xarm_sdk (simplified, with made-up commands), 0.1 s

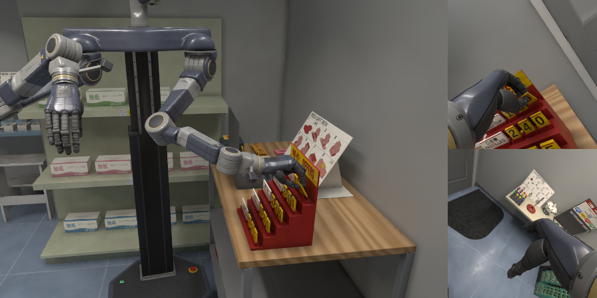R 532 -193 414, 0 0 -100, 100 0 0, 96, tips 15 -12 123, 21 106 124, 4 106 125, -13 107 122, -28 104 102. L 529 430 216, 7 64 -77, -8 -76 -64, 1, tips 15 -40 123, 23 -57 125, 6 -56 125, -10 -43 56, -22 -42 50. Base. Camera 1415 -47 700, -91 24 -35, 25 97 1
right.set_servo_cartesian([532.0, -193.2, 414.4, -179.9, -0.1, 90.0])
right.set_gripper_position(850)
right.move_thumb(14.9, -12.0, 123.1)
right.move_index(21.1, 105.6, 124.2)
right.move_middle(3.9, 106.3, 125.3)
right.move_ring(-12.6, 106.7, 121.6)
right.move_little(-28.2, 104.4, 102.2)
left.set_servo_cartesian([528.7, 429.6, 215.9, -140.2, 0.1, -6.2])
left.set_gripper_position(9)
left.move_thumb(15.4, -40.4, 123.4)
left.move_index(23.2, -56.7, 124.7)
left.move_middle(6.5, -56.1, 124.8)
left.move_ring(-10.0, -42.7, 56.0)
left.move_little(-21.9, -41.8, 50.5)
base.move(0.0, 0.0, 0.0)

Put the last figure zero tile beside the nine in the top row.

right.set_servo_cartesian([531.9, -193.2, 414.5, -179.9, 0.0, 90.0])
left.set_servo_cartesian([527.6, 431.0, 214.5, -140.0, 0.6, -7.2])
left.set_gripper_position(0)
left.move_thumb(15.6, -49.3, 120.4)
left.move_index(22.5, -53.1, 123.5)
left.move_middle(6.1, -52.7, 123.0)
left.move_ring(-10.1, -42.9, 56.0)
left.move_little(-21.2, -40.9, 51.0)
base.move(0.0, 0.1, 0.0)
